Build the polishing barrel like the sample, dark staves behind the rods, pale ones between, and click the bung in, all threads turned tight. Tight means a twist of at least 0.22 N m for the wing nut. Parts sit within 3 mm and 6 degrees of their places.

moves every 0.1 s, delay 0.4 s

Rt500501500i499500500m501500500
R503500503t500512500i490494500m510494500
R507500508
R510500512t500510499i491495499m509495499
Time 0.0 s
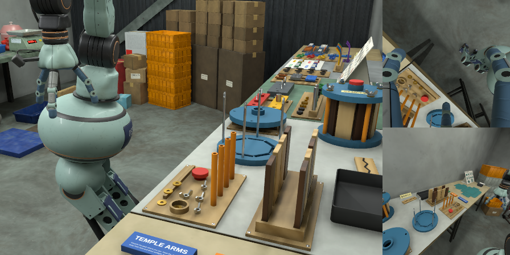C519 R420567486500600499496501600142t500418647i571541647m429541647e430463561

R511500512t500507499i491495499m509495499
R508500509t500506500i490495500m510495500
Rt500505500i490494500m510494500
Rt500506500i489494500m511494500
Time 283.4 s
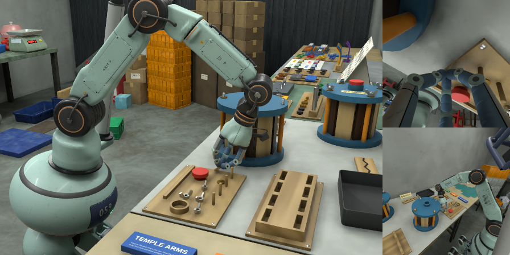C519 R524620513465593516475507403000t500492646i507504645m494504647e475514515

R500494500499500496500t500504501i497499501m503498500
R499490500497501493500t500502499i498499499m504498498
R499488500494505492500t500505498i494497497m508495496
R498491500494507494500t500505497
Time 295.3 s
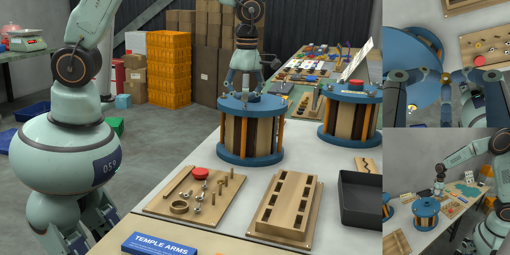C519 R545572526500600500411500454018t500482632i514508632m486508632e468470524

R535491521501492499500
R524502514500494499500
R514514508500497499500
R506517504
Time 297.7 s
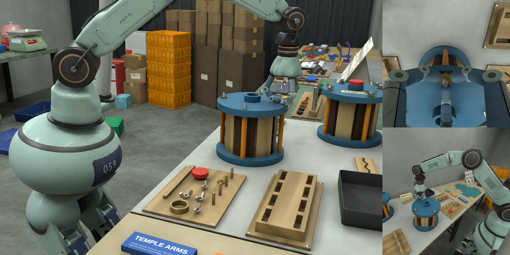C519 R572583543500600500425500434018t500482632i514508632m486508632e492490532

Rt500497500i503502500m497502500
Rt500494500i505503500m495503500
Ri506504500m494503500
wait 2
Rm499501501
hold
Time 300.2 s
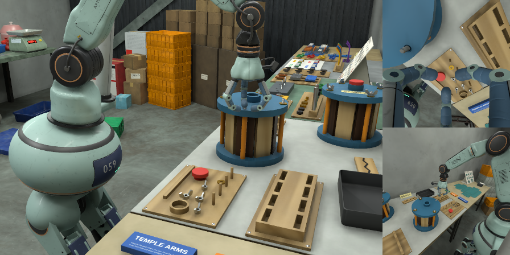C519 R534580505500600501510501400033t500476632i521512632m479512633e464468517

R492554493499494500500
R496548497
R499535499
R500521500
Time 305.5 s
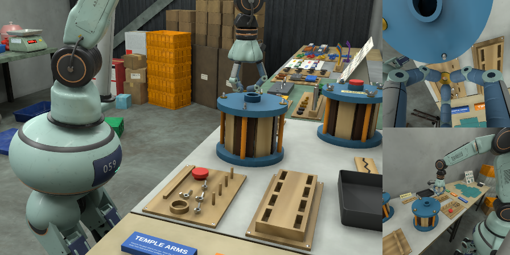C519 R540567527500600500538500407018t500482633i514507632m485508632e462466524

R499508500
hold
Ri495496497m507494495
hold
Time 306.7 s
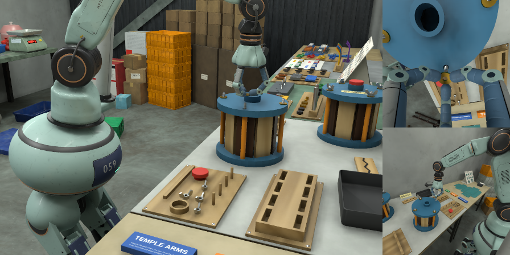C519 R542574529498600507538508408018t500482633i514507632m485507632e468470523

R500509500
R500509500
R500507500
R500504500
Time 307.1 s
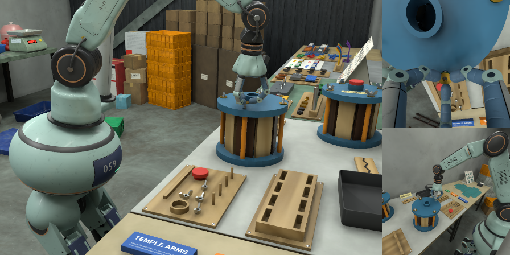C519 R542579529497600508538508408018t500482633i514507632m485507632e470471523

hold
hold
hold
Rt500504498i497499499m503497498
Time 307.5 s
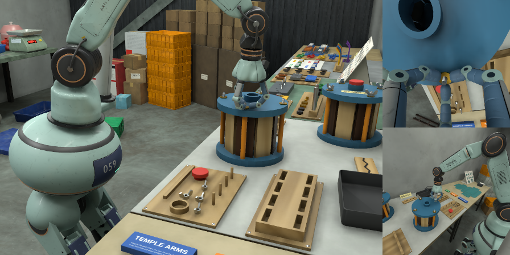C519 R542583529497600508538508408018t500482633i514507632m485507632e471472523

Rt500499500i499500500m501500500
Rt500498500i502501500m498501500
Rt500495500i504502500m496502500
Rt500494500i507505500m494504500
hold
Rm497503500
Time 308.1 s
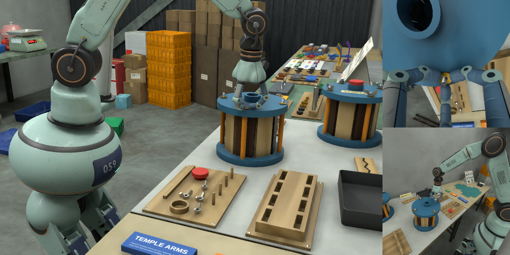C519 R542583529497600508538508408018t500482633i514507633m485507632e471472523

hold
hold
hold
hold
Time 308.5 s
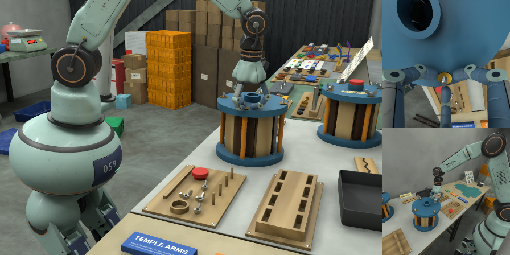C519 R542583529497600508538508408030t500476633i519511633m481510632e471472523

hold
R500493499
R499487497500498500500t500501499i499500500
R494486492500495499500
R489491484500492499500
R482505474499487499500t500501500
R477520467499482498500
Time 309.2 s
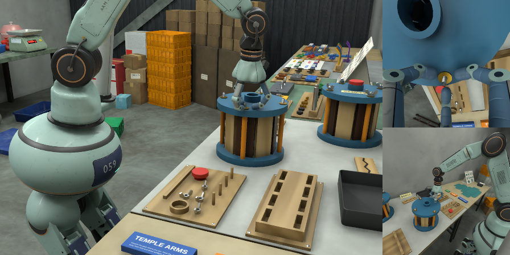C519 R542582529497600508538508408033t500475633i521512633m479512632e471472523

R473529461498479498500
R470531457498477498500
R468533455498476499500
R469533456498476499500
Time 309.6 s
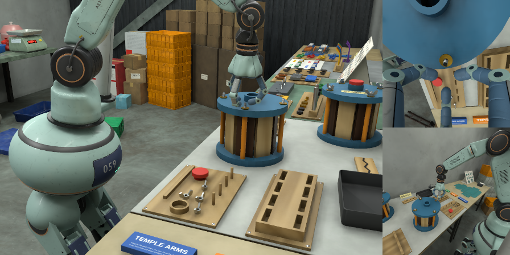C519 R537579522498600507549507413032t500476632i520512633m479512632e466469521

R469533456497476499500
R472531460497478499500
R478532468498482499500
R485531479499488499500
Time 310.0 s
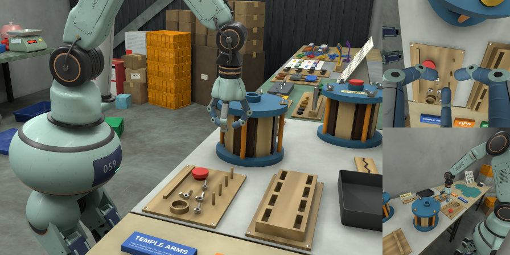C519 R523595501499600504578503437031t500477632i520512633m479512632e465470513

R493526490499494500500
R498519497
R500510500
hold
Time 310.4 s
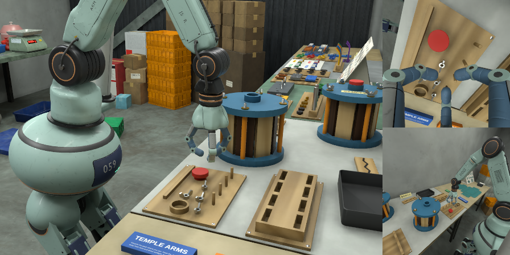C519 R512609486500600501593500463031t500477632i520512633m479512632e469474505

hold
hold
R501505500500498500500m501500500
R502511501500495500500
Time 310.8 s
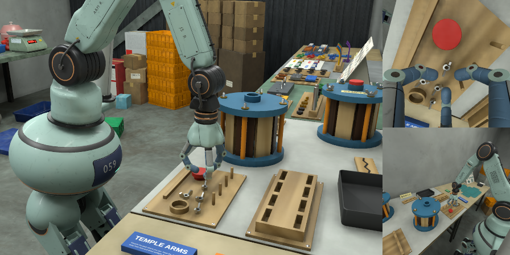C519 R511615484500600501594500466031t500477632i520512633m479512632e473477503

R502519501500495500500
R502524500500495500500t500505500i496497500m504498500
R501521500
R500514500i496497500m504498500
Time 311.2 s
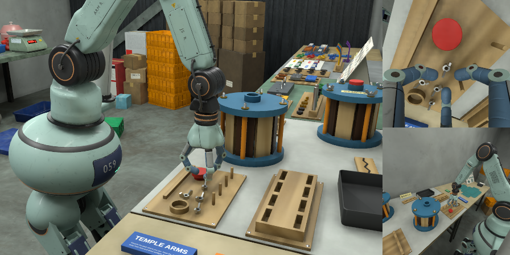C519 R511618484500600500595500469031t500477632i520512633m480512632e474479502

R499507500t500503500i495498500m504497500
Rt500503500i495498500
Rt500504500i495498500m504497500
Rt500504500i496497500m504498500
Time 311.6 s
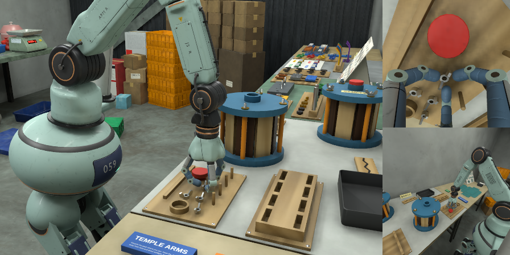C519 R512626484500600500596500473023t500481632i517509633m483510632e479484500

Rt500499500i500499500m504498500
Rm504497500
R500500500t500502498i497498498m502498498
R500496500t500507496i493496495m504497496
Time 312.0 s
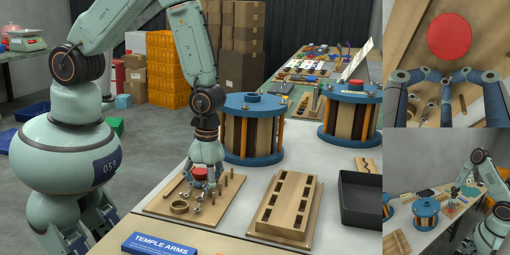C519 R512627484500600500596500473015t500484633i512508633m487508632e480485499

R501491500i492496495m504497496
R500483500t500506497
R500475500m505497496
R501462502500498500500
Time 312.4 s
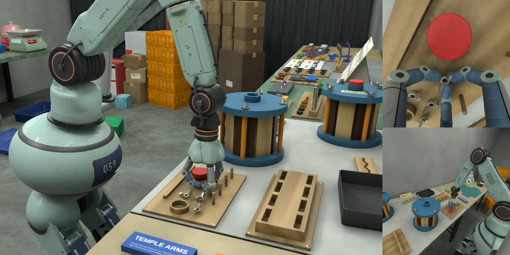C519 R512626484500600500596500473012t500484632i511507633m489507632e480484500

R503451505500496500500i494495496
R506444511500491500500m506496496
R509443517500485500500t500506497i493494495
R515447527500476500500t500507496i492494494m507495495
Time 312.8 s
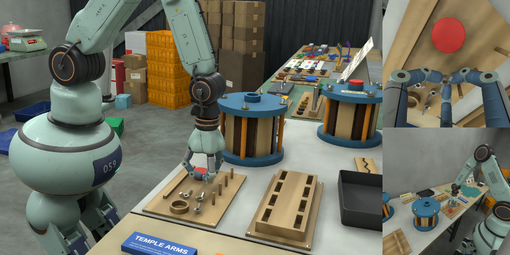C519 R512615484500600500597500474011t500485632i510507632m489507632e473477503

R520455537500468501500
R525466546500461501500
R527476551501456500500
R528482554501453500500
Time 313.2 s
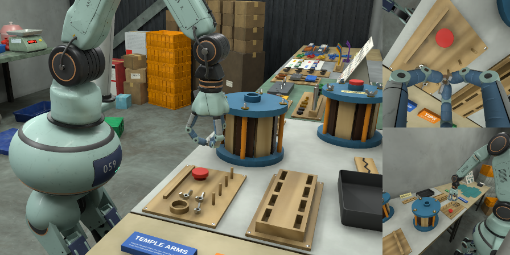C519 R516591492501600500600499496011t500485632i510506632m489507632e458466513

R529484554501453500500
R530483556501452501500
R530483556501452500500
R529484555501452500500
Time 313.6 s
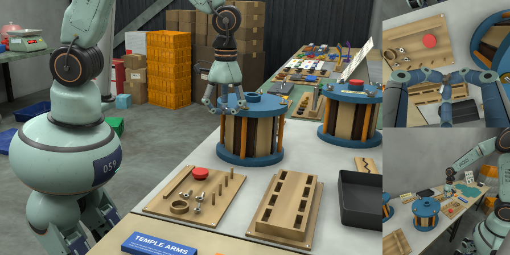C519 R527579513500600499583500556011t500485632i510506632m489507632e457465520

R528483554501453500500
R529483554501453500500
R528484554501454500500
R526485550501458500500
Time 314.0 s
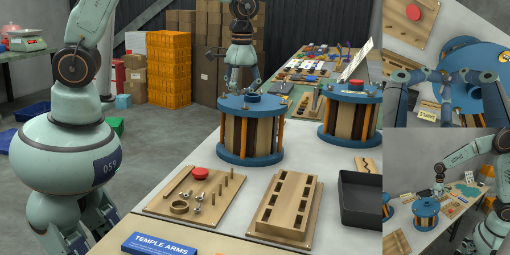C519 R540571538500600499525501597011t500485632i510506632m489507632e464468527

R523487544501462500500
R519492536501468500500
R515498527501476500500
R510511518501484500500
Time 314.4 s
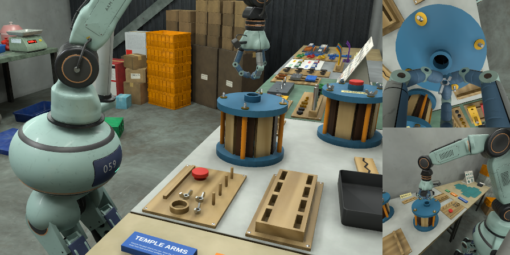C519 R551564561499600499459500591011t500485632i510506632m489507632e473474536

R505522510501491499500
R502523504501496499500
R500517501
R500509499
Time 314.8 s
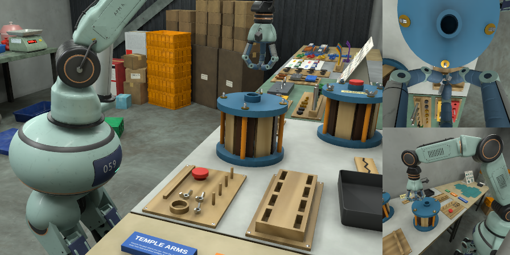C519 R558564573499600500428500569011t500485632i510506632m489507632e480480543

R500503499
hold
Ri493495495m507494495
R500501500
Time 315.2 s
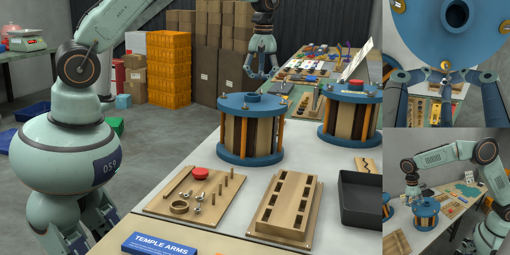C519 R558571574500600500425500566011t500485632i510506632m489507632e482482544

R499507501499500498500
R498513501498500497500
R498515501498500498500
R499515500
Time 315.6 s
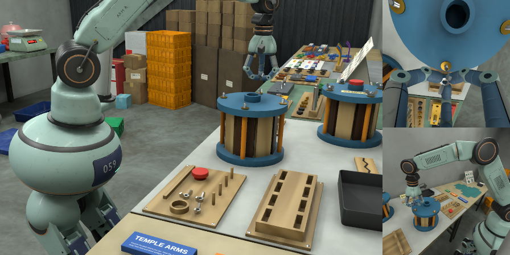C519 R558571574500600500425500566011t500485632i510506632m489507632e482482543

R500513500
R500509500
R500507500
R500506500
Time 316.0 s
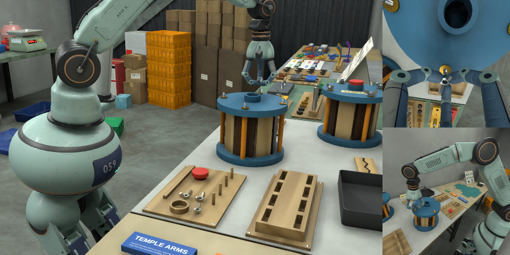C519 R558577574503600498425503566011t500485632i510506632m488507632e482482544

R500505500
R500504500
R500503500
hold
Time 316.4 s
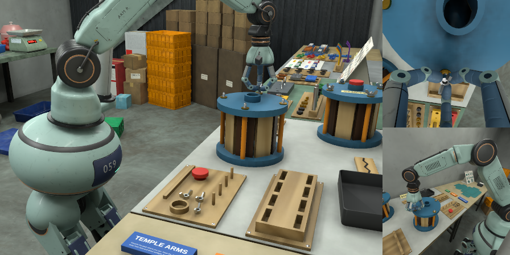C519 R558581574503600498425503566011t500485632i510506632m488507632e483483545

hold
R500502500500525500500t500508495i493494495m508493495
R501502501500550500500i492493494m508493494
R501502501499559500500t500509495
R501502500499560500500
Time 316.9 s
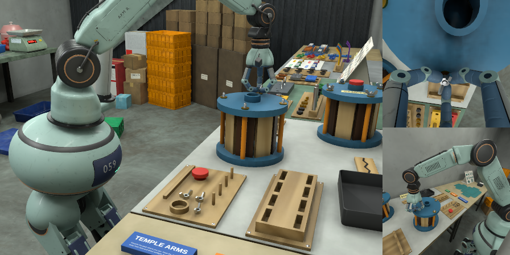C519 R558582574503600498425503566011t500485632i510506632m489506632e483484545

R501502500500561500500
R501502499500561500500
R501502499500561500500
R501502499500561500500
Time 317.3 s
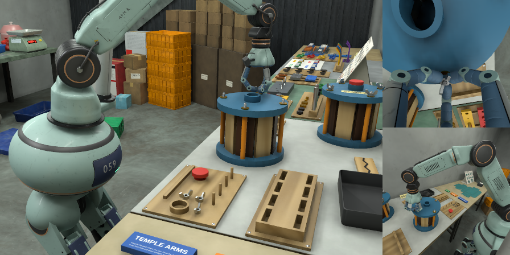C519 R558582575502600497473503596011t500485632i510505632m489507631e484485545

R500502498500561500500
R500502498500560500500
R500502498499561500500
R499501498499562500500i491495494m507491494
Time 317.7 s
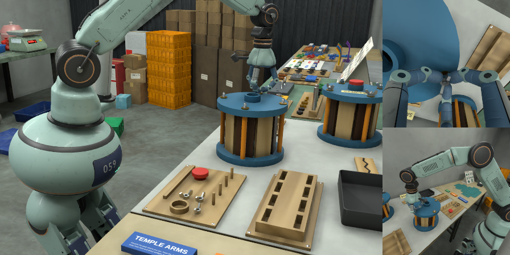C519 R559582575498600498567503574010t500485632i510505632m489507631e486486546

R499501498500561499500
R499502498500560499500
R498502499500561500500
R498501499500561500500
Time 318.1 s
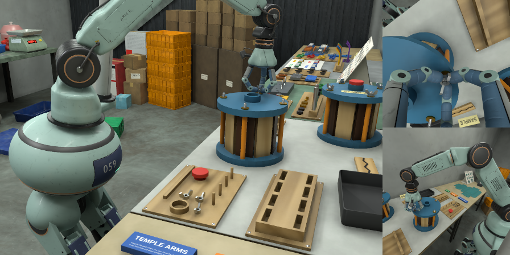C519 R559582574497600500600503494010t500485632i511505632m489507631e486486545

R498501499499560500500
R498501499499560500500
R498501500500561500500
R498501500500562500500t500507496i493496496m505494496
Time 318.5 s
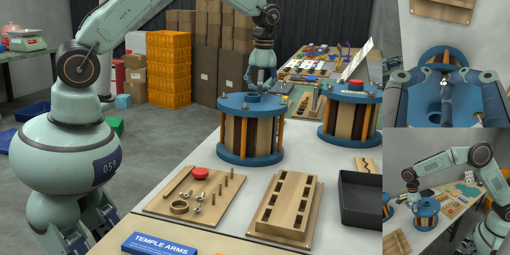C519 R559582574499600502557503418010t500485632i510505632m489507631e485485544

R498501500500561500500t500502499i498499499m502497499
R498501501499556500500t500499500i501501500m499500500
R499501501499535500500t500497500i503502500m497501500
Rt500495500i504503500m495502500
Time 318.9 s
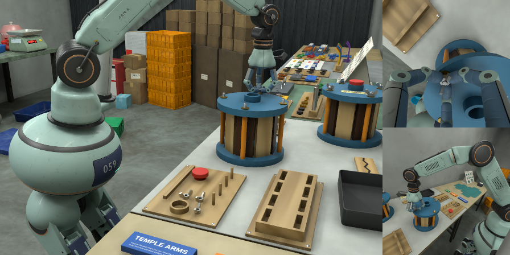C519 R559582574501600503473503404010t500485632i510505632m489507632e484484543

Rt500489500i512507500m488505501
R500500501500500500500t500492500i509506500m487505501
Rt500496500m488505501
R500500500m496502500
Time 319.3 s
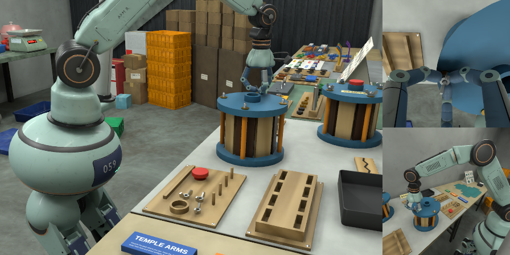C519 R558582574502600502421503439014t500483633i512506632m489508632e483483543

Rm501500500
R500500500500499500500m503498500
R500499500500481500500
R501498500499459500500
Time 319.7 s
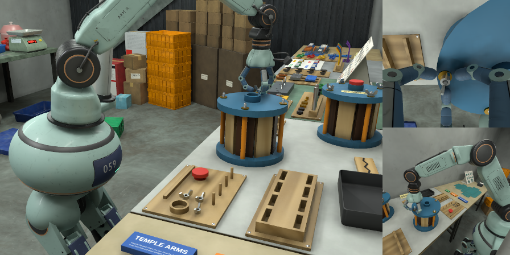C519 R558582574502600502420503440036t500474633i521512632m477513632e484484544

R501497501498447501500
R501497501498444501500
R500499500499444501500
R500500500500444501500
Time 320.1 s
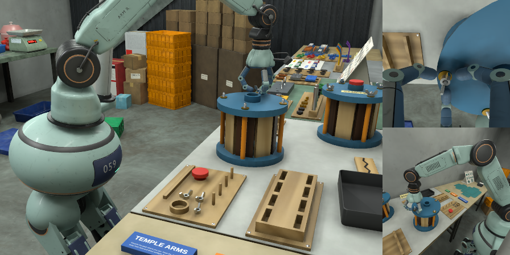C519 R558582574502600502427503431036t500474633i522513632m477513632e484484544

R500500500501444501500
R500500500501443500500
R500500500500443500500
R500500500500443500500
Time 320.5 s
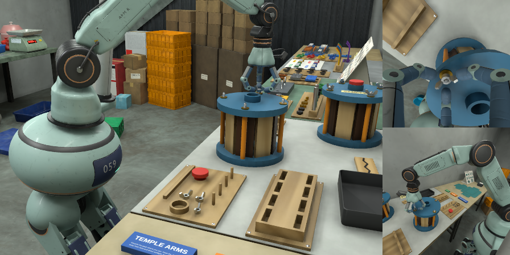C519 R558581574500600500509500400036t500474633i522513632m478512632e484484544

R500500500500444500500
R500500500501444501500
R500500500500443501500
R501500500500444500500
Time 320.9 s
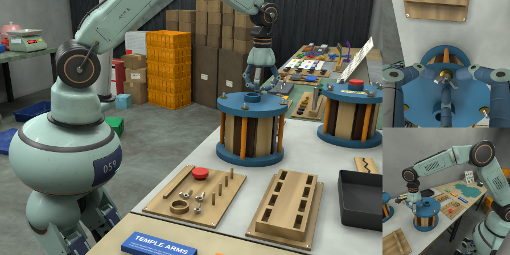C519 R558581574500600500574500433036t500474633i522513632m478512632e484484544

R500500500501444500500
R500500500501444501500
R500500500500443500500
R500500500500443500500
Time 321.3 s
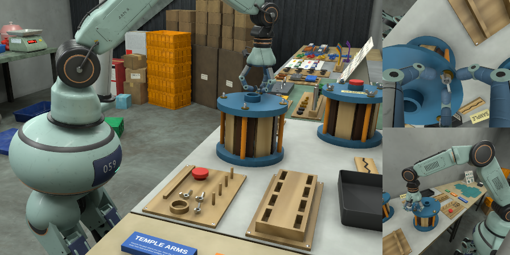C519 R558581574500600500598500521036t500474633i522513632m478512632e484484544

R500500500500443500500
R500500500500444500500
R500500500500444500500
R500500500500444501500
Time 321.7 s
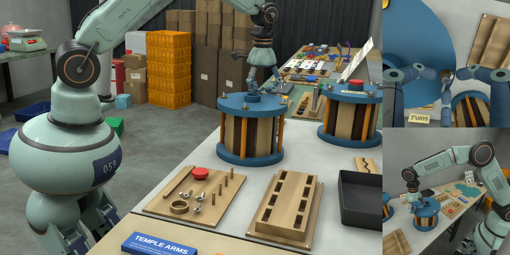C519 R559581574500600500559500581036t500474633i522513632m478512633e484485544

R500500500500444501500
R500500500500443500500t500503500i497498500m503499500
R500500500501443500500t500510500i492495500m504498500
R500500500501444500500t500501500i496498500m504498500
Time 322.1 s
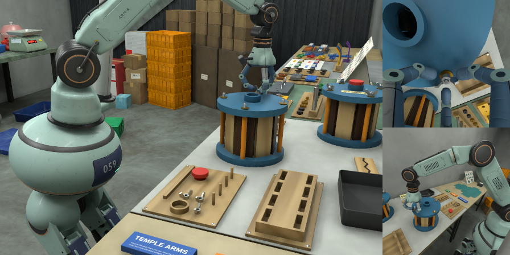C519 R558581574500600500478500598036t500474633i522513632m478512633e484484544

R500500501500463500500t500498499i496498500m504498500
R499500501500485500500i497498500m504498500
Rt500500499i499499500m502499500
R500500499500500500500t500504499i498498498m502499498
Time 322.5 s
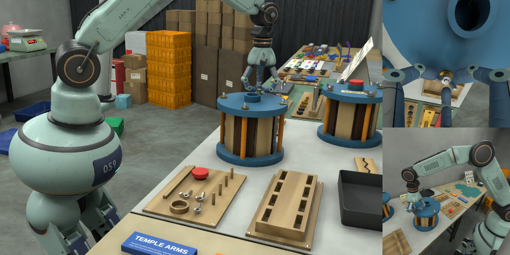C519 R559581574500600500408500539028t500478634i518510632m480511633e484485544

Rt500508498i494497496m506497496
R500500500500502500500t500509496i491495493m510494493
R500500500500519500500i492495495
R500500500500541500500t500505498i493496497m508495495
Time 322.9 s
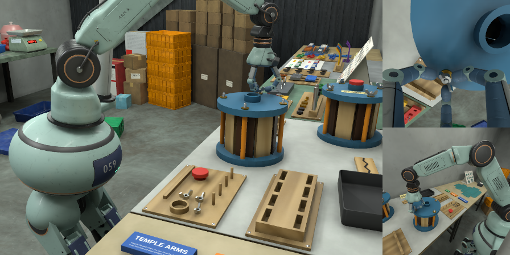C519 R558581574500600500401500517025t500475632i515509632m484509633e484485544

R500500499500553500500t500503499i495498498m506497497
R500500499499557500500m506497496
R500500499499557500500t500504498i493497497m507496495
R500500499500557500500t500505497i493496496m508496494
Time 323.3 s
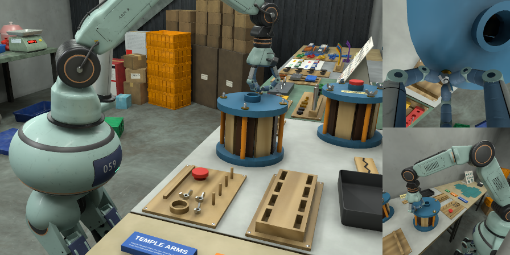C519 R558581574500600500407500536016t500482630i512506630m486508631e484485544

R500500499500557499500i492496496m509495494
R500500499499558499500
R499500500500557500500
R499500500500557500500
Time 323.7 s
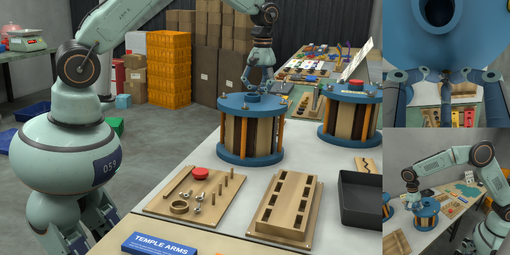C519 R559581574500600500464500593015t500483631i512507630m486507632e485485544

R499500500500557500500
R499500500499558500500
R499500500499557500500
R499500500500556499500
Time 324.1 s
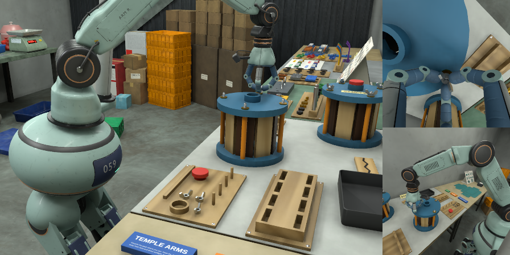C519 R559581574500600500547500588015t500483631i512507630m487507632e484485544

R499500500500557499500
R499500500500558500500
R500500500499557500500
R500500500499558500500t500504497i493496496m508496494
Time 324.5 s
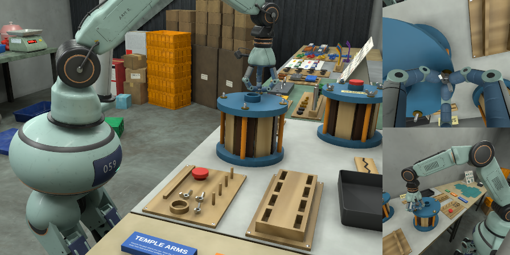C519 R559581574500600500597500524015t500483631i512507630m487507632e484484544

R500500501500556500500
R500500501500557499500
R500500501499557499500
R500500501499556500500
